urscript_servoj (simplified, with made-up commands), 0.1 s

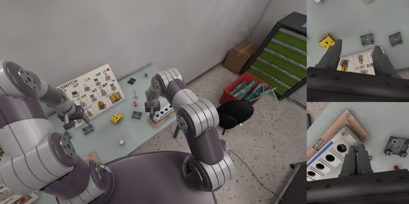R joints -18 49 34 73 1 24 16, 467 -56 81, 0 1 -100, -1 100 1, 7. L joints 26 14 32 105 1 29 -23, 370 336 247, 1 0 -100, -6 100 0, 64. Torso joints 886. Base. Camera 14 -7 891, 56 -7 -82, -12 -99 0
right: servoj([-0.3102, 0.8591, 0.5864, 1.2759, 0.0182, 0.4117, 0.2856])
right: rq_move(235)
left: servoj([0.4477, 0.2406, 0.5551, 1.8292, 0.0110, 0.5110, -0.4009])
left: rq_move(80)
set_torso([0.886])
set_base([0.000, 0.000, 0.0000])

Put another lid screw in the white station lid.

right: servoj([-0.3101, 0.8722, 0.5878, 1.2676, 0.0185, 0.4045, 0.2852])
right: rq_move(255)
